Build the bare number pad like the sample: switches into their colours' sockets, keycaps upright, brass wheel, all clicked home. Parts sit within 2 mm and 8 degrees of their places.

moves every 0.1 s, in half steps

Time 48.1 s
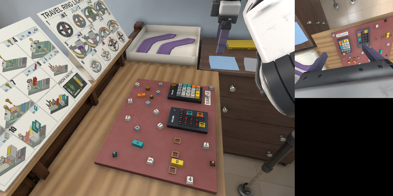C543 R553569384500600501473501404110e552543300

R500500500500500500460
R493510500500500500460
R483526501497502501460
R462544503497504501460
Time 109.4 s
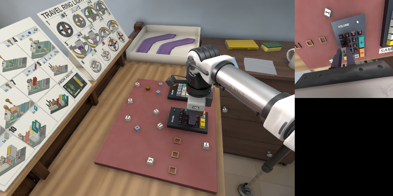C543 R530620347500600500524500597015e572559267

hold
R497504501
R497508501
R497514501500502500500
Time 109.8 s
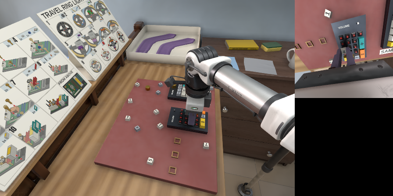C543 R530621347500600500524500597015e571560268

R499516502
R500512500
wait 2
R498502499500500500510
R498502499500500500509
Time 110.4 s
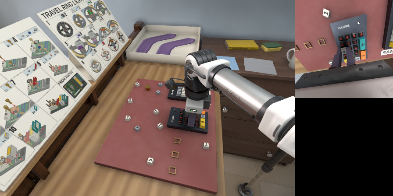C543 R530623347500600500525500597015e571560268

hold
hold
hold
hold
R500496500
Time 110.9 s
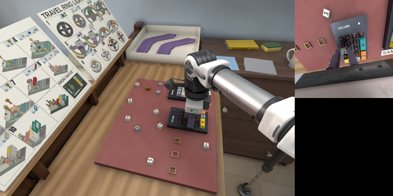C543 R530623347500600500525500597024e571561268

R500488500
R497486491
R496490478
R495498475
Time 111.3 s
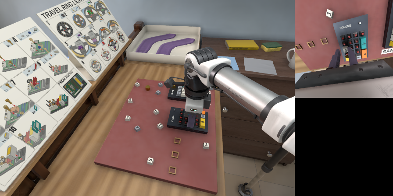C543 R529621346500600500525500597024e573560267

R497504486
R501516496
R500528500
R500530500
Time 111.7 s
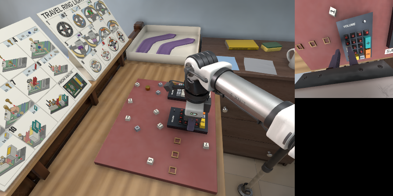C543 R529622343500600500525500597024e574561265

R500530500
hold
hold
R500506500
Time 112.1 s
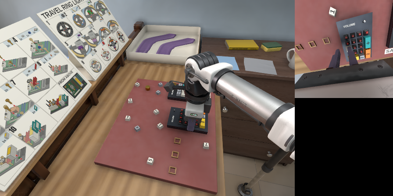C543 R529622343500600502525499597024e574562265

R498486499496496499500
R488480489497480501500
R472480477499458502500e503492502
R445490456499430502500e499516494
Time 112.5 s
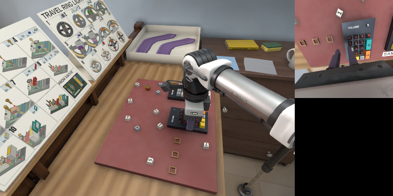C543 R527620342500600500516500599024e575560265

R423498439500410500500e498514496
R410504426500400500500e499498502
R405506422499398502500e494488508
R407510423499396502500e488490511
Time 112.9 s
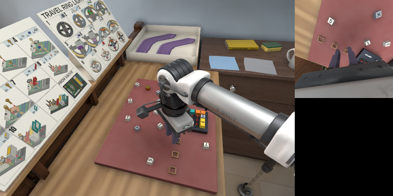C543 R509620327500600501447500585024e574561265

R412514430499400502500e481494514
R433518446499418502500e482498512
R456520466499440502500e487502508
R479514484499468502500
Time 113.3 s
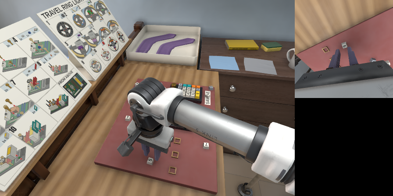C543 R495623316501600501408500540024e571561268

hold
hold
hold
R500510500500500500500
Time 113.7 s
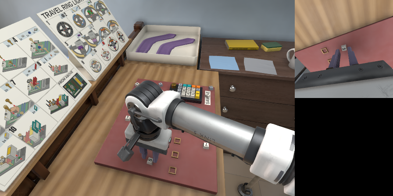C543 R494624315500600500407500536024e571560268

R500518500
R500524500
R500524500
R500516500
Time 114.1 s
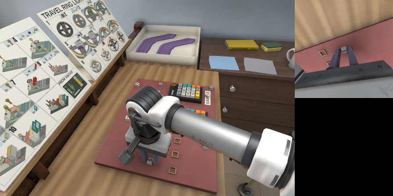C543 R494628315500600500406500535024e570562267

hold
hold
R500500500500498500476
hold
R500500500500500500500
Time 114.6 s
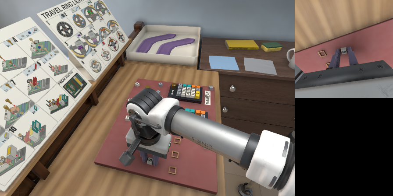C543 R494629315500600500406500535024e570563267

hold
hold
hold
R502500501
R509486508
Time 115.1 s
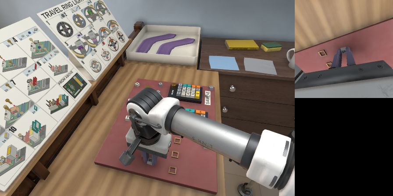C543 R494629315500600500406500535015e570562267

R520470521500498500500
R542462542500496500500e509492497
R560466562500494500500e510502492
R574474576500494500500e509494497
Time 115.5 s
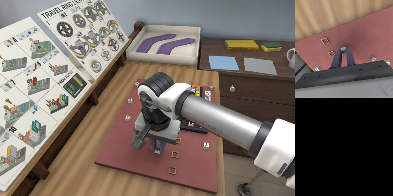C543 R500623321500600500406500533015e572561267

R582478583498492499500e500498500
R587484587501492498500e492510502
R585490585501494498500e488502507
R579496579501494498500e486490514
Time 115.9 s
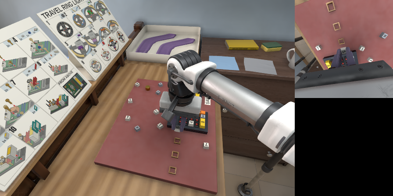C543 R519619340499600500404499528015e572560267

R570500571501494498500
R554508553501496498500
R533512534501496498500
R515510517
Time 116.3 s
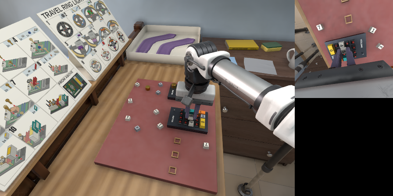C543 R530620351500600500403500525015e569558270

hold
hold
hold
R501504498500502500500
R502508497500504500500
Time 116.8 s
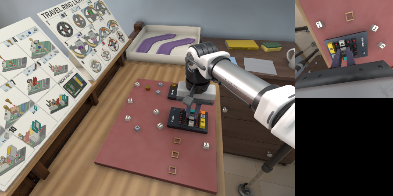C543 R531620352500600500403500524015e569558270

R501514498
R500516500
R500512500
hold
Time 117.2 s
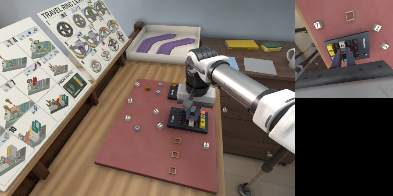C543 R531623352500600500403500526015e568559270

hold
R500500500500500500510
R500500500500500500509
hold
hold
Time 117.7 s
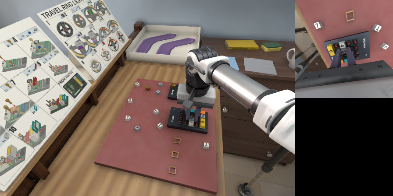C543 R531623352500600500403500526025e568559270

hold
hold
hold
R499492502
R496486502
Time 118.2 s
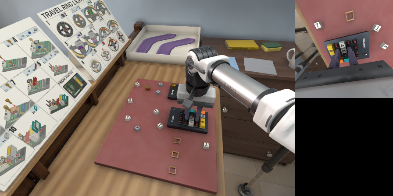C543 R531622352500600500403500526024e569559270

R485486504
R474494507
R479502506
R492510502
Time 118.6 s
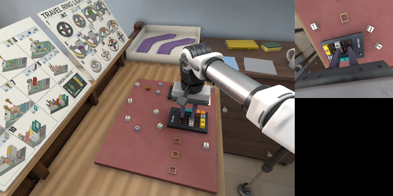C543 R527621353500600500403500526024e567558272

R500522500
R500530500
R500530500
hold
